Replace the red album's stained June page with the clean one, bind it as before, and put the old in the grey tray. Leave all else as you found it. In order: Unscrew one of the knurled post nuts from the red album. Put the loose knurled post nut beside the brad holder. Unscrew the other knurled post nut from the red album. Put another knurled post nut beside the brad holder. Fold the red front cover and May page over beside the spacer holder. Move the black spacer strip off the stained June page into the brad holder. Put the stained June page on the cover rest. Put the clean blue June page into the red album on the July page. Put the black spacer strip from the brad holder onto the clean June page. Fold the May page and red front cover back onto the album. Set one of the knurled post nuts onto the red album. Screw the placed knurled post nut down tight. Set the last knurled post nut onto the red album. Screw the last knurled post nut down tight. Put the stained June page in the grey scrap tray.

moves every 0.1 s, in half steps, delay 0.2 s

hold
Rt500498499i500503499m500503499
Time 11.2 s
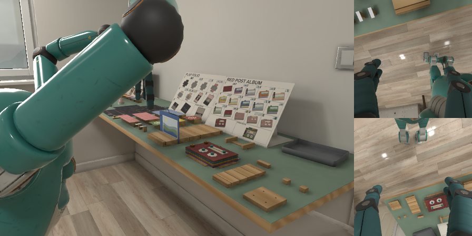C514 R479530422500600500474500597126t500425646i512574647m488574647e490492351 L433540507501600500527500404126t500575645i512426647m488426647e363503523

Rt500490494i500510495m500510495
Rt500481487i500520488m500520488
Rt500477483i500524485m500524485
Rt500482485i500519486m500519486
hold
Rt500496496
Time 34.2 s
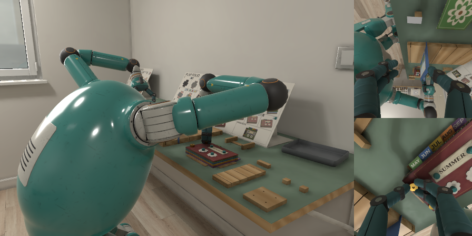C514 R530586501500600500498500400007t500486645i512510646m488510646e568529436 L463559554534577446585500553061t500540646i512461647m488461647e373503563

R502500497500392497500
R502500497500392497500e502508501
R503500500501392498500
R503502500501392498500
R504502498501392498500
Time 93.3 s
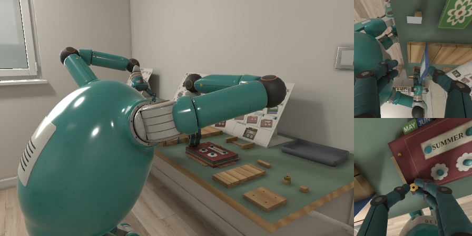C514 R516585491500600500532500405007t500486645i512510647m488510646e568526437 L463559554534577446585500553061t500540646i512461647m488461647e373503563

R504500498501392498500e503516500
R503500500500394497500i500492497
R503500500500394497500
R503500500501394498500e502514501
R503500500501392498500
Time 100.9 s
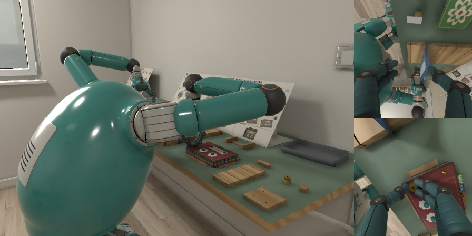C514 R516585491500600500596500528007t500485646i512509646m488509647e569534439 L463559554534577446585500553061t500540646i512461647m488461647e373503563

R503502500501392498500e500514503
R503500500501394498500
R502500501501394498500
R502500501501392498500
R503500500501392498500e499516504
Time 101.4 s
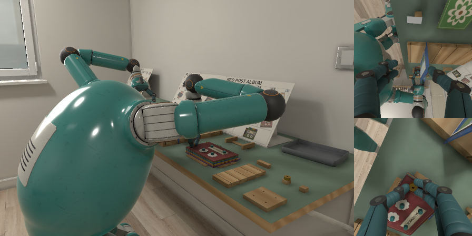C514 R516585491500600500527500596007t500485645i512510646m488509647e569538439 L463559554534577446585500553061t500540646i512461647m488461647e373503563

R503500500500400497500
R502502501498438499500
R502502501500478500500
hold
hold
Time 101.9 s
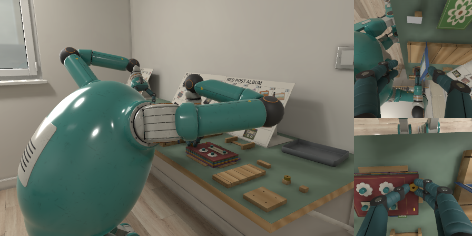C514 R516585491500600500443500582007t500486645i512510646m488510647e569542441 L463559554534577446585500553061t500540646i512461647m488461647e373503562

R502498501
R500496500
R500492500
R502490501
R500492500t500508497i500497498m500494497
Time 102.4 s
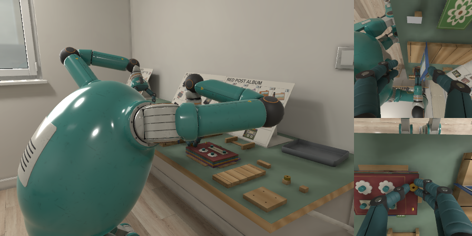C514 R516585491500600500442500581007t500486645i512510646m488510647e569542441 L463559554534577446585500553061t500540646i512461647m488461647e373503562

hold
hold
R500500500t500507497i500496498
hold
hold
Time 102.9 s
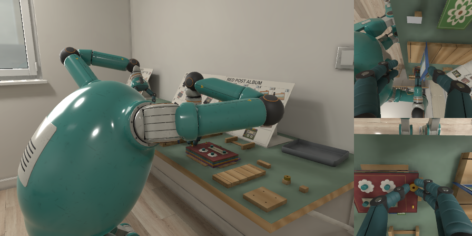C514 R516584491500600500442500581008t500486645i512511646m488511647e569541441 L463559554534577446585500553061t500540646i512461647m488461647e373503563

R500488500500514500500e500484497
R502478497500534500500e499476494
R515470484500562500500e502470474
R531468469499588502500e507466445
R548476454499600502500e510468414
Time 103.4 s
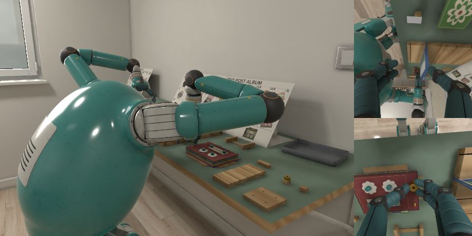C514 R516581491500600500452500588008t500486645i512511646m488511647e569538440 L463559554534577446585500553061t500540646i512461647m488461647e373503563

R559490442499604502500t500509497i500495498m500492497e508480390
R564498436500604500500t500510496i500494498m500491496e500484382
R564498436500602500500i500493498e488482383
R566498437500602500500
R564498436499602502500
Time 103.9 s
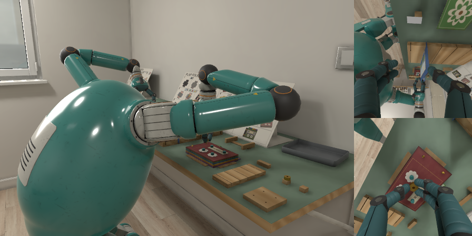C514 R529576478500600500541500591007t500486645i512511646m488510647e570531416 L463559554534577446585500553061t500540646i512461647m488461647e373503563

R564498436499602502500
R566498437500604500500
R564498438500604500500
R563498437500602500500
R564498436500602500500
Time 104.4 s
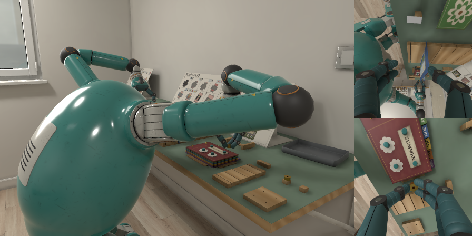C514 R547576460500600500599500517007t500486645i512510646m488510647e561528387 L463559554534577446585500553061t500540646i512461647m488461647e373503563

R566498437500602500500
R566498437499602502500
R564498436499602502500
R564498436500602500500
R564500436500602500500
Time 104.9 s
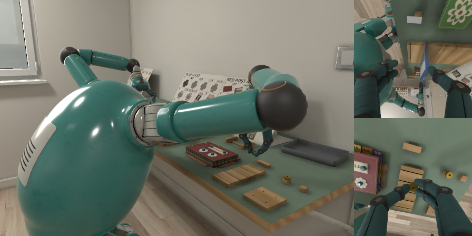C514 R564575442500600500569500427007t500486645i512510646m488510647e548524369 L463559554534577446585500553061t500540646i512461647m488461647e373503563

R566500437500602500500
R564500438500600500500e482500484
R554508446500596500500
R544516456500586500500
R525522474500552500500
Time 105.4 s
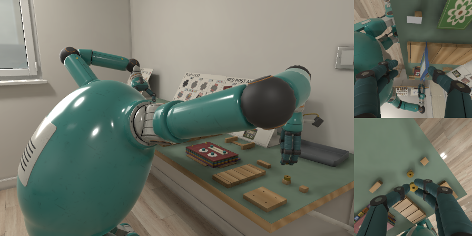C514 R582575424499600500478500402007t500486645i512510646m488510647e540521362 L463559554534577446585500553061t500540646i512461647m488461647e373503563

R508522493t500508497i500495498m500492497
R502514501498502499500t500507498i500496498m500494498
R500506500
R500502500
Rt500507497
